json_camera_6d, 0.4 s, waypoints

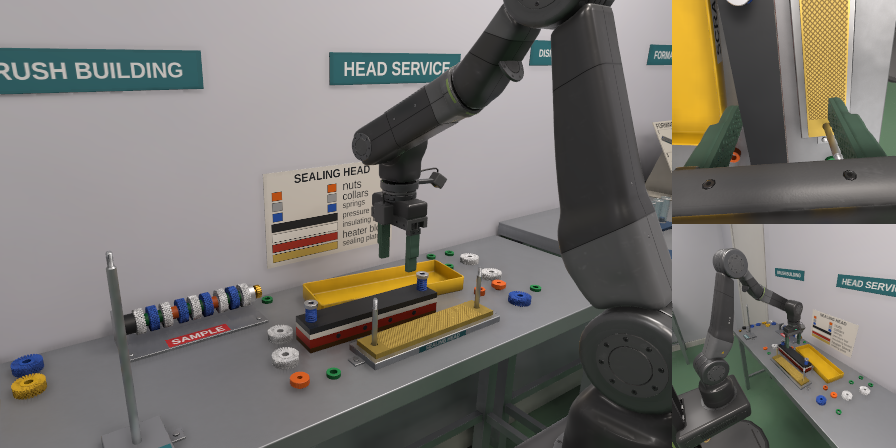R 117 65 956, 1 95 30, 52 25 -82, 72. Base. Camera 1283, 0 -95 -30
{"arm": {"position": [0.117, 0.065, 0.956], "rotation": [0.856, -0.162, 0.492, 0.518, 0.255, -0.817], "gripper": 0.072}, "base": [0.000, 0.000, 0.000]}

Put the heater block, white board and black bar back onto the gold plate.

{"arm": {"position": [0.089, 0.080, 0.973], "rotation": [0.864, -0.154, 0.480, 0.504, 0.260, -0.824], "gripper": 0.072}, "base": [0.000, 0.000, 0.000]}
